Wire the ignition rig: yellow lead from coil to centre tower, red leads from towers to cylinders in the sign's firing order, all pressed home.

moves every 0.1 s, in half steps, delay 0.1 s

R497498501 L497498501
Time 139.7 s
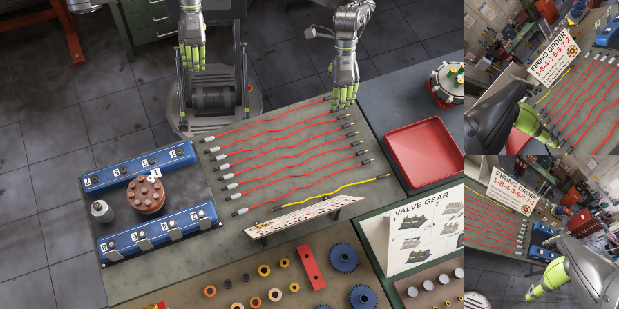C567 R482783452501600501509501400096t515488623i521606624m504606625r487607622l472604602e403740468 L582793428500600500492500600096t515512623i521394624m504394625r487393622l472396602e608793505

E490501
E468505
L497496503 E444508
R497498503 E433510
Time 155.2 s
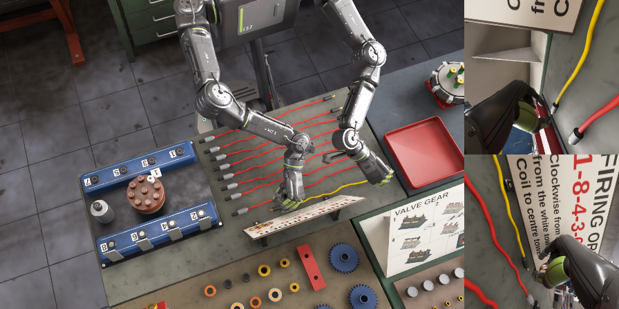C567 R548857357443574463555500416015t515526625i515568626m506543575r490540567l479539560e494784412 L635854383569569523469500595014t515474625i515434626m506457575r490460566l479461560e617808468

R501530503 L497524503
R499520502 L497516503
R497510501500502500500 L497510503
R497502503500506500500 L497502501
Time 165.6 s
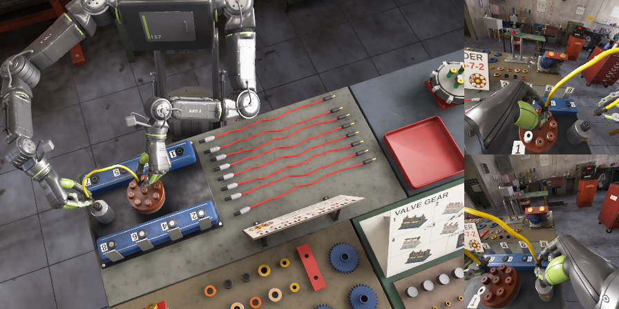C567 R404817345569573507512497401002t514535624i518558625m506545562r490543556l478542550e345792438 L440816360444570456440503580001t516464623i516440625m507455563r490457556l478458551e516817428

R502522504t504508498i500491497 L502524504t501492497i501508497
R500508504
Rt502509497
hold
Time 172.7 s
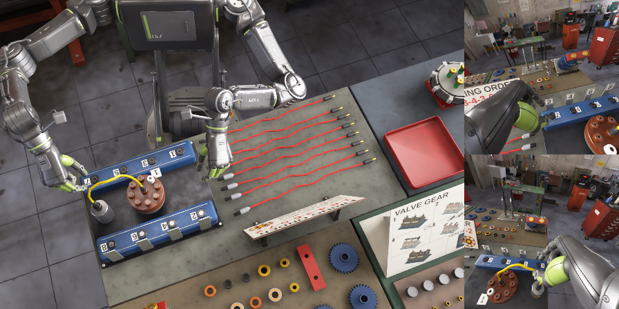C567 R412783348543590504511499401011t515529625i515565625m507544574r490540566l479539560e351771432 L488802363461588473457508590010t516471624i515436626m506456574r490460565l478461559e551805434

R591484518498504536500 L578454497513518471500
R589486518498502536500 L576456499511518472500
R589488518498502536500e585448472 L576456499511520470500
R589490518498504536500 L576456499513520469500
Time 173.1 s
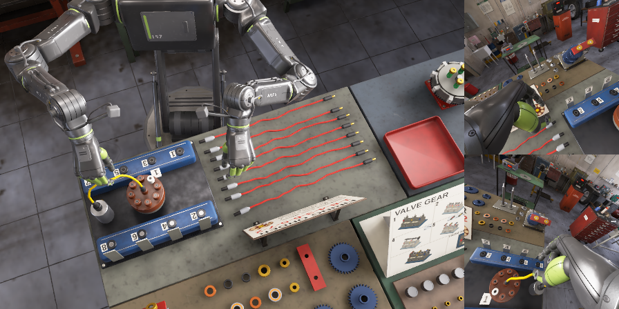C567 R430781351518598501509500400011t515529625i515565625m507544574r490540566l479539560e365761425 L506793362478597486471507596010t516471624i515436626m506456574r490460566l478461559e557794435

R587490518496504536500 L576456499513518471500
R579492517497502534500 L574458499511518472500
R546496510499500522500 L574460501511518470500
R514496505 L570460501511518472500
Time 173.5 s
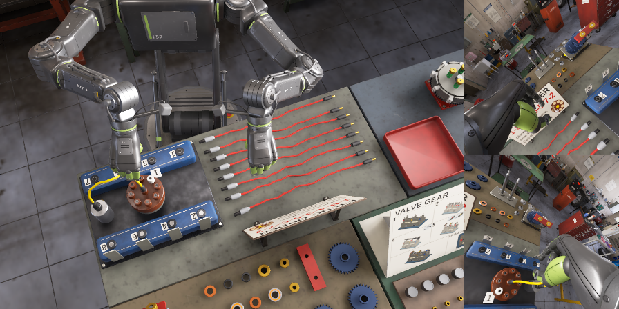C567 R447779354492600500507500400011t515529625i515565625m507544574r490540566l479539560e385752421 L523784362498600497486503599010t516471624i515436626m506456574r490460566l478461559e560784436

L540472500507510482500
L508488502502504492500
hold
hold
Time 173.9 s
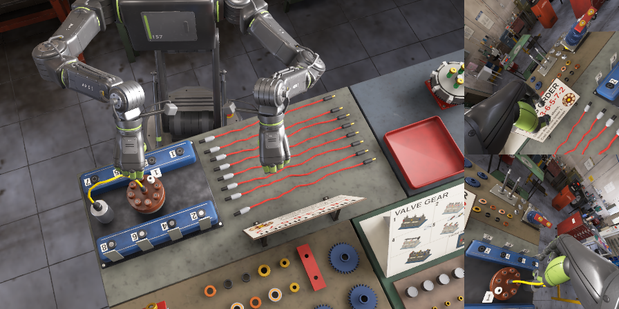C567 R447779354491600499507500400011t515529625i515565625m507544574r490540566l479539560e388751421 L531780362509600501493500600010t516471624i515436626m506456574r490460566l478461559e560778436

hold
hold
R498500502 L494498502
R494502502 L492498502
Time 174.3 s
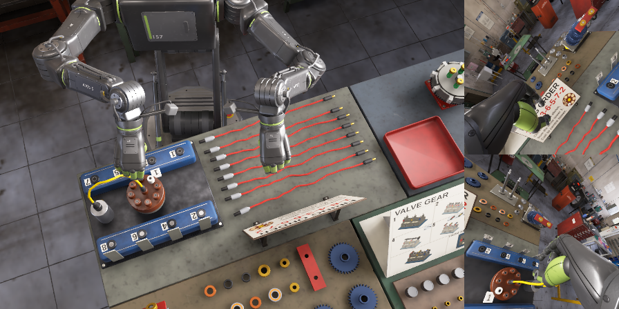C567 R448779354491600499508500400011t515529625i515565625m507544574r490540566l479539560e388751421 L532780362509600501493500600010t516471624i515436626m506456574r490460566l478461559e560778436

hold
L496498502
hold
hold
B500503503
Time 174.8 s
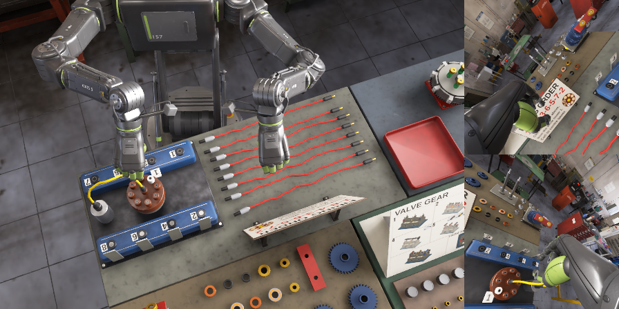C567 R447780354491600499508500400011t515529625i515565625m507544574r490540566l479539560e388751421 L531780362509600501493500600010t516471624i515436626m506456574r490460566l478461559e560778436

B500512514
B501524529
B501537544
B501546554
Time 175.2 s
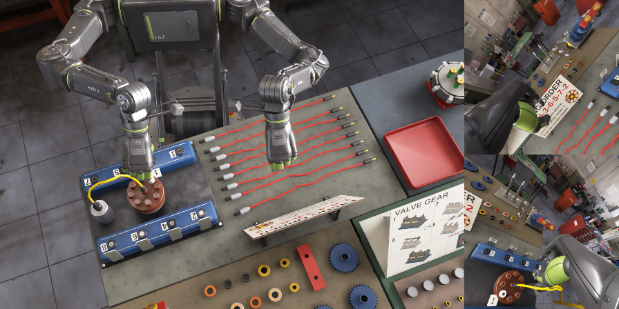C567 R456780354492600499512500401011t515529625i515565625m507544574r490540566l479539560e396751418 L539779365510600501489500599010t516471624i515436626m506456574r490460566l478461559e568778440

B500552561
B500551560
B500546554
B500538544
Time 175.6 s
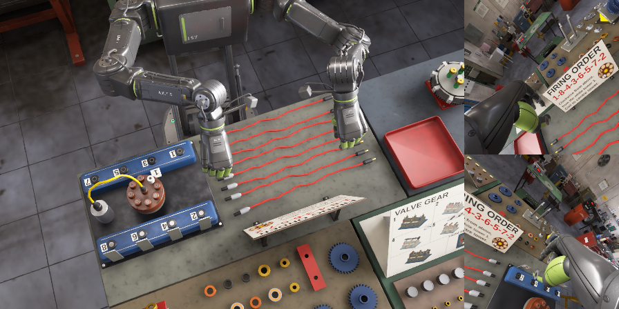C567 R507780358491600498529500404011t515529625i515565625m507544574r490540566l479539560e433751411 L587781383508600503472500596010t516471624i515436626m506456574r490460566l478461559e598778462

B500525531
B500512515
hold
hold
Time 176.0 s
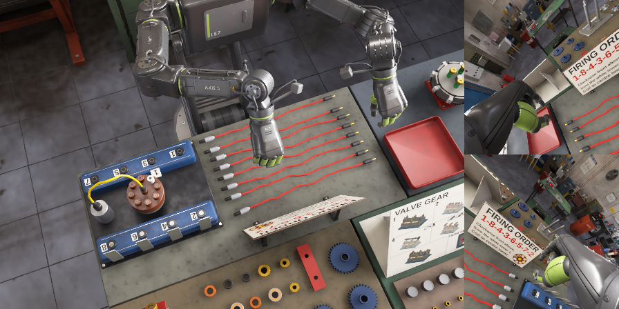C567 R532779365491600496538500407011t515529625i515565625m507544574r490540566l479539560e453751409 L610780398508600503463500593010t516471624i515436626m506456574r490460566l478461559e613778476

hold
hold
hold
hold
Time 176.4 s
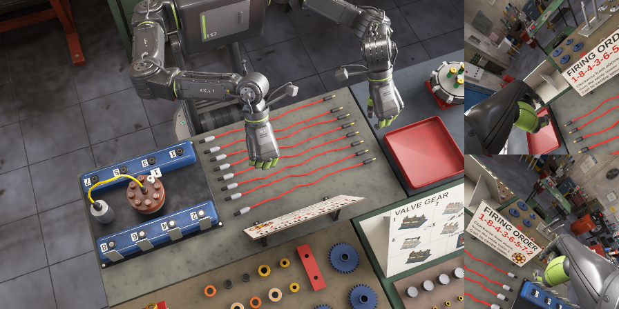C567 R530780363492600497538500407011t515529625i515565625m507544574r490540566l479539560e453751410 L607780396508600503463500593010t516471624i515436626m506456574r490460566l478461559e613778476

hold
hold
hold
R491542495495498511500t500497500i500503500 L504538501505500489500t499502500i500498500
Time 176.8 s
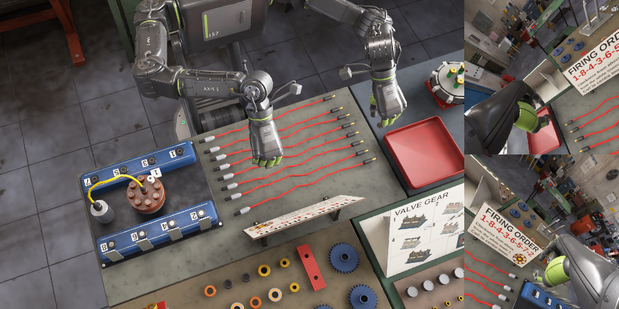C567 R531780364492600497538500407011t515529625i515565625m507544574r490540566l479539560e454751410 L608780397508600503463500593010t516471624i515436626m506456574r490460566l478461559e613778476

R488586491490498522500 L514578504508500477500
R487606486489498526500 L518600503511500474500i500498500
R487602486489498526500e511536491 L518596503511500474500t500501500
R485602488489498526500e519534493 L516594502509500474500
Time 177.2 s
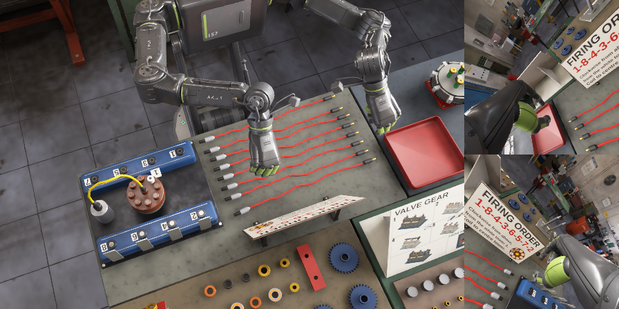C567 R529795362479597491539500408015t515526625i515567625m507544575r490540566l479539560e454757408 L611794397521597509463500593013t515473624i515434626m506456574r490460566l478461559e615784478

R484602489487496525500e521538493 L514594504509500474500
R484604489487496525500e524544494 L514596504512500472500
R485602488487498525500e526548497 L514596504512500472500
R483604485489498526500e534550499 L514598502509500474500
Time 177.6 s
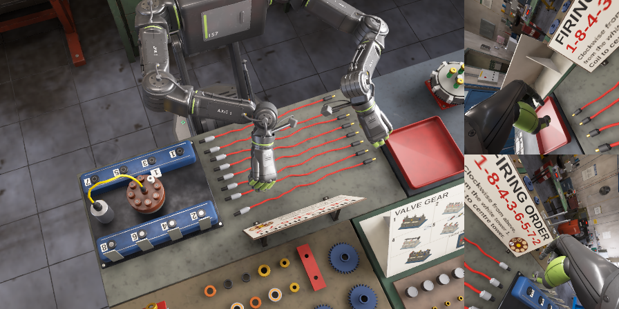C567 R525817359461590482541499409015t515526625i515568625m507544575r490540566l479539560e458764406 L616814397539591516462500593013t515473624i515434626m506456574r490460566l478461559e615793481

R485602486489498526500 L516596502509500474500
R485600488489498524500 L515594504511498474500
R485596488487496524500 L514590504511500476500
R486582490488496520500 L510578503508500479500e484528489
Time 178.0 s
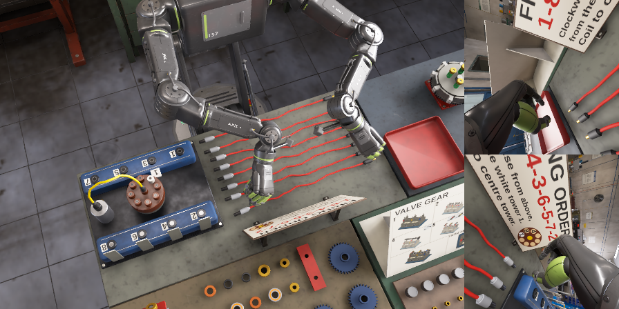C567 R522839356445580474543500410015t515526625i515568625m507544575r490540566l479539560e465776406 L621836398556580524461500592013t515473624i515434626m506456574r490460566l478461559e613801481

R489566493491498516500 L508560502505500483500
R493536496 L504532501503500488500
L501510502
hold
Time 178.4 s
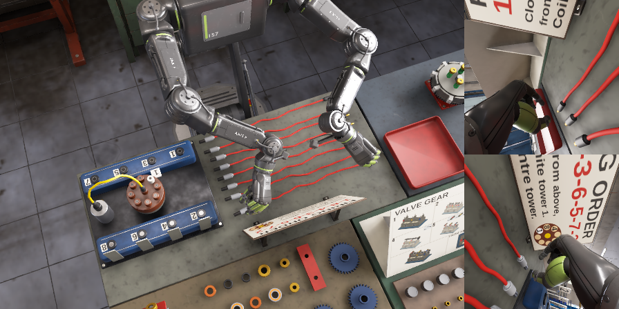C567 R520854354437571469544500410015t515526625i515568625m507544575r490540566l479539560e471785408 L624849398565571527461500592013t515473624i515434626m506456574r490460566l478461559e610806479

hold
hold
R498498501
R498510501 L494510500
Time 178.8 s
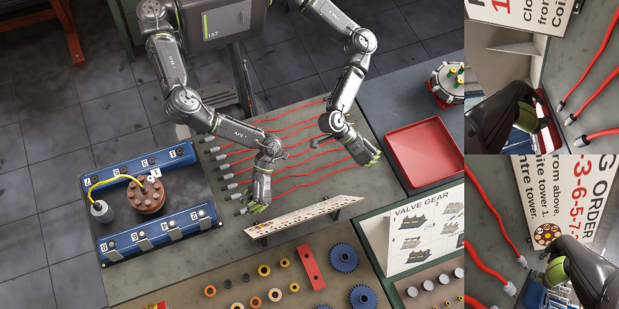C567 R520853354437571469545500410015t515526625i515568625m507544575r490540566l479539560e470785408 L624849398565570527461500592013t515473624i515434626m506456574r490460566l478461559e610806479

R499534504500502500500e516520509 L490532497500502500500
R501546504 L488546497
R501544502 L492544500500502500500
R499534502 L494534500
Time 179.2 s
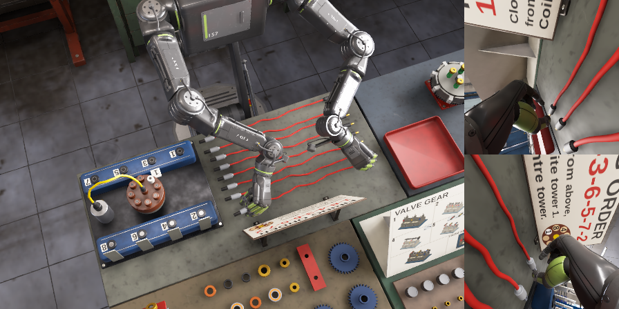C567 R520861354437571469544500410015t515526625i515568625m507544575r490540566l479539560e473789409 L623856397566571527462500593013t515473624i515434626m506456574r490460566l478461559e609808478

R497526503 L496526501
R498514501 L496514501
R495510503
Rt502500500 L498504501
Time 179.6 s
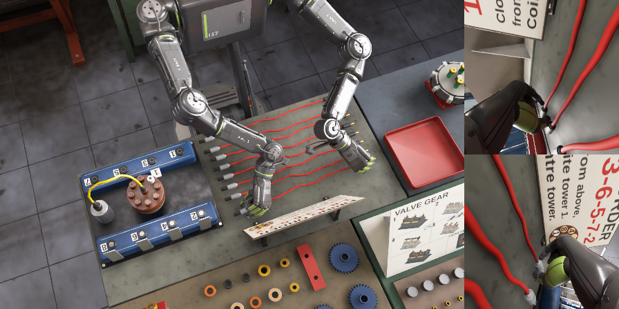C567 R521865354437571469544499410015t513526624i515568625m507544575r490540566l479539560e475793411 L622861397566570526462501593013t514473624i515433626m506456574r490460566l478461559e607811478

R496508501
Rt503499500
R496506501t502505500i500496500 L498502501t501495500i501506500
R495502503 L498500501
Li501506500
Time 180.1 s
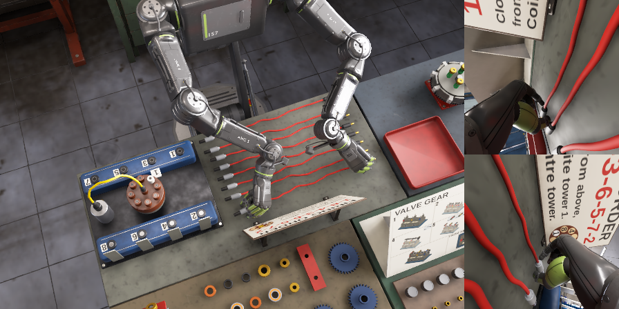C567 R521865354437571469544499410014t513527624i515567625m507544575r490540566l479539560e475793411 L622861397566570526462501593012t514472624i515434626m506456574r490460566l478461559e607811478

Rt502505500i501495500 L499500504t500496500i501508499
R495502503t502505500i501495500 Lt500496500i501508499
Ri501494500 Li501508499
R495502503t501505500i501493500 Lt500501500i500504500
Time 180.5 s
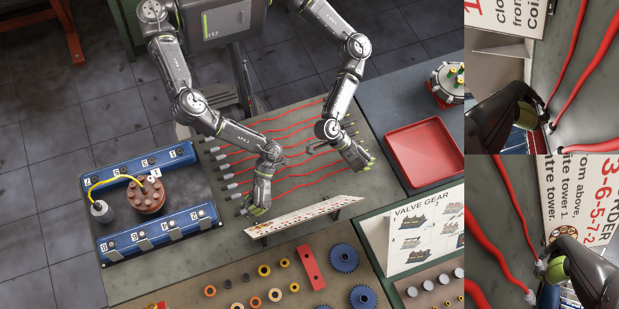C567 R521865354437571469544499410008t514532625i515565626m507544574r490540566l479539560e474793410 L623860397566570526463501593004t515467624i515440626m506456574r490460566l478461559e607811478

Rt501505500i501493500 L497500503t500497499i501506498m500500499
Rt501501500 Lt501492497i502510496m500500497r500500498l501500498
Rt501504498i501492497m500499499r500500499 Lt501490497i502511496r500500497
Rt502509497i502488496m500500497r500500497l500500497 Lt501489497m500500497l501499497
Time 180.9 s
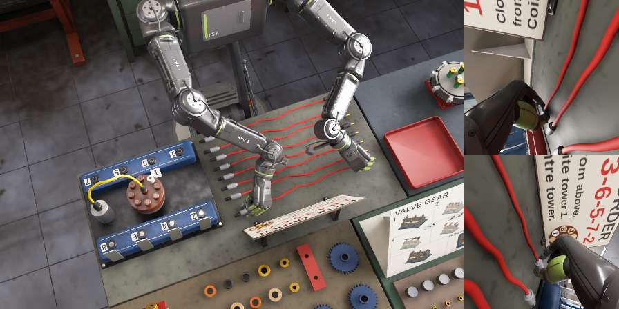C567 R521865354437571469544499410005t514534625i515562627m507544574r490540566l479539560e474793410 L623860397566571526463501593003t515467624i516442625m506456572r490460565l479461558e607811478

R488480507504502493500t502516495i503483494 L490476508498500508500t502484495i503516494m500500497r500500497
R479438517510502480500t503523491i504477490m500500497r500500497l501500497e443446472 L478432513492500521500t502478492i504522491m500500497r500500497l500500498
R471402523512502470500t503523491m500500497r500500497l501501498e413422468 L467396516488500530500m500500497l500500498e520480512
R469392529516502465500t503521492i504479492m500500497r500500497l501501498e404426474 L459390520487500534500t502481493i503520492m500500497r500500497l500500498e531456523
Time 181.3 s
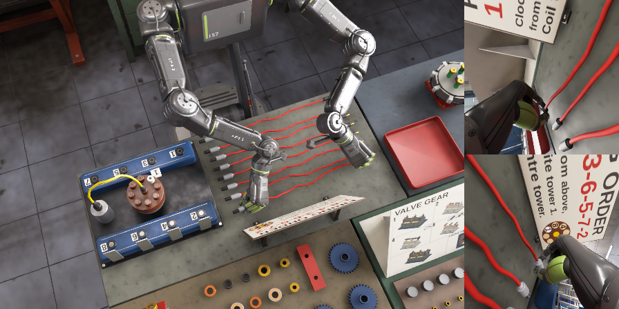C567 R519857356443578472543499410002t515535624i515560626m507544571r490540563l479539557e468788408 L620852398559578523463500593002t515466624i517442625m506456569r490460561l479460555e610809481

R471400531516502465500t502523491i504477491m500500497r500500497l500500498 L457402521486500536500t503478492i503522491m500500497l500499498
R473406530516502463500m500500497r500500497l500500498 L460404518486500538500m500500497r500499497l500499498
R476410529516502463500m500500497l500500498 L457412515488500538500t504478492m500500497l500499498
R476410529516502463500t503522491m500500497r500501497l500501498 L457412515486500536500i504522490m500500497l500499498
